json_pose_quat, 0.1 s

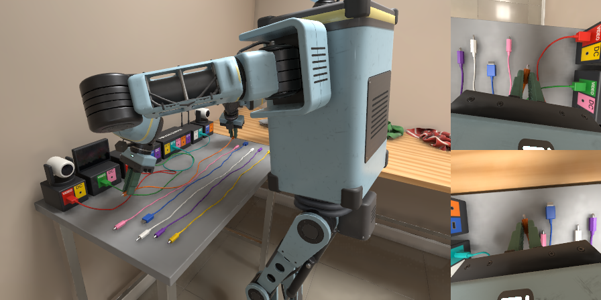R 497 -253 851, 15 -40 -91, -94 -34 0, 11. L 390 406 872, 1 42 -91, 100 -1 1, 11. Base. Camera -282 781 1320, 57 -72 -39, -77 -64 4
{"right": {"position": [0.497, -0.253, 0.851], "rotation": [0.123, 0.798, -0.562, 0.177], "gripper": 0.011}, "left": {"position": [0.390, 0.406, 0.872], "rotation": [0.148, -0.692, -0.689, -0.155], "gripper": 0.011}, "base": [0.000, 0.000, 0.000]}

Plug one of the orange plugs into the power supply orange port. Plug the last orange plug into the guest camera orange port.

{"right": {"position": [0.504, -0.257, 0.861], "rotation": [0.109, 0.837, -0.503, 0.186], "gripper": 0.000}, "left": {"position": [0.406, 0.358, 0.882], "rotation": [0.140, -0.740, -0.637, -0.165], "gripper": 0.000}}
